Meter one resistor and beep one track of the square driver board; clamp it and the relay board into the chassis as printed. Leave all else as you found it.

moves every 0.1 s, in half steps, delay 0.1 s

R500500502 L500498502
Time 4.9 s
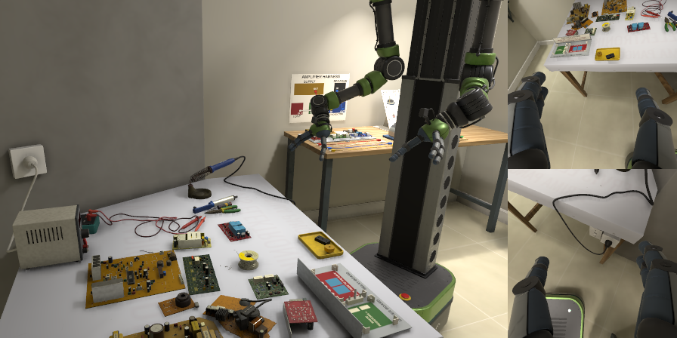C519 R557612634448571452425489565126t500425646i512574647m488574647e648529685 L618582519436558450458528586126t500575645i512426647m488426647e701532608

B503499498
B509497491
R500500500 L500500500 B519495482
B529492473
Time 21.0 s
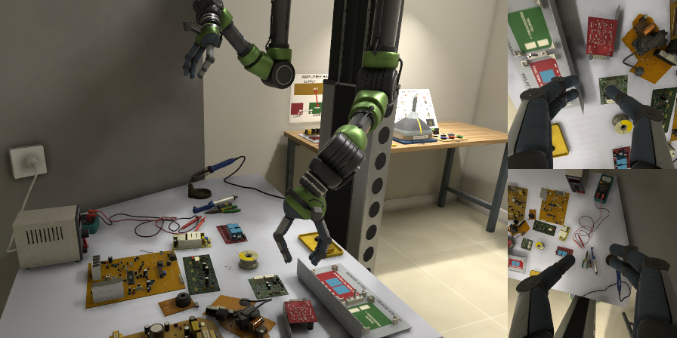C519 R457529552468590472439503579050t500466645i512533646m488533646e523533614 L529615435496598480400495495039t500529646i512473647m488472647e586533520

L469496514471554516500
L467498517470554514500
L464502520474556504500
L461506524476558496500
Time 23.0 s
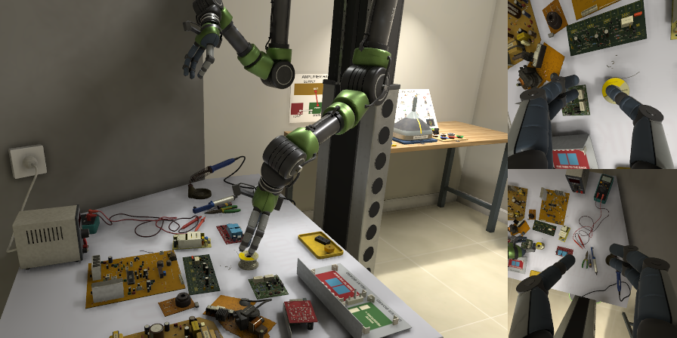C519 R457529552468590472439503579050t500466645i512533646m488533646e523533614 L500621458466590472501530595039t500529646i512473647m488472647e575531513

L472510569495560481500
L470512578497560480500
L472514585498560478500
L475512589500560477500
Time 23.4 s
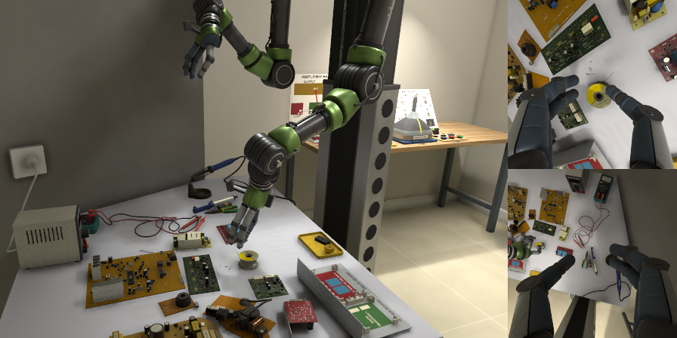C519 R457529552468590472439503579050t500466645i512533646m488533646e523533614 L495623468467592479534532589039t500529646i512473647m488472647e570530512

L479512590500560475500
L483508589500560475500
L488506590500560475500
L492504589500560475500
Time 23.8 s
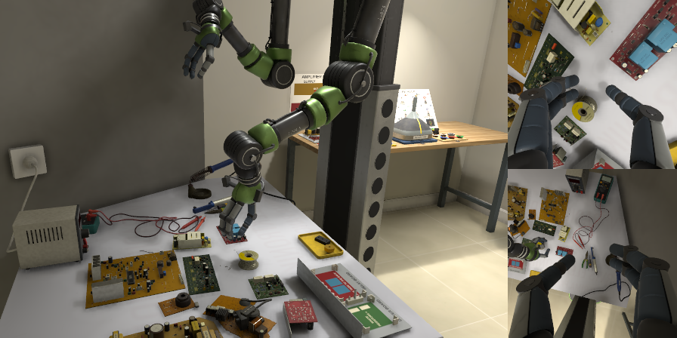C519 R457529552468590472439503579050t500466645i512533646m488533646e523533614 L491625482474596489564526572039t500529646i512473647m488472647e563528512

L495502588501558473500
L498498583500556475500
L501496570500548477500
L502496555500536484500
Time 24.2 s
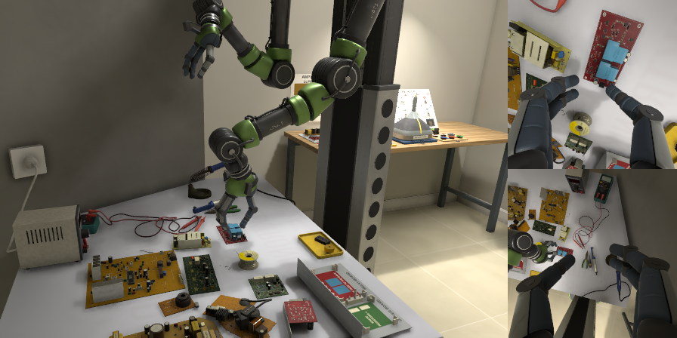C519 R457529552468590472439503579050t500466645i512533646m488533646e523533614 L490626496485599495586515548039t500529646i512473647m488472647e555526514

L503498534499522490500
hold
hold
hold
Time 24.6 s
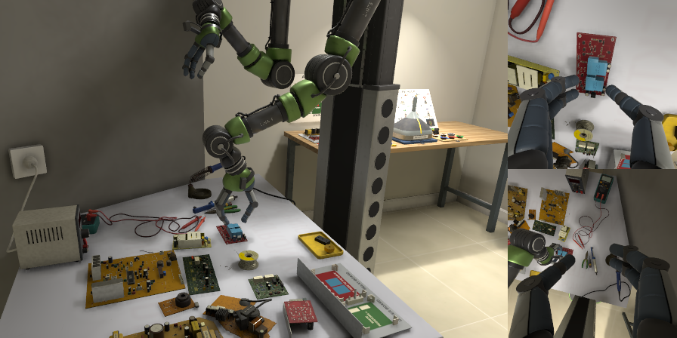C519 R457529552468590472439503579050t500466645i512533646m488533646e523533614 L490625503492600497594509534039t500529646i512473647m488472647e551525516

hold
hold
L502506500
L502516500
L502528500
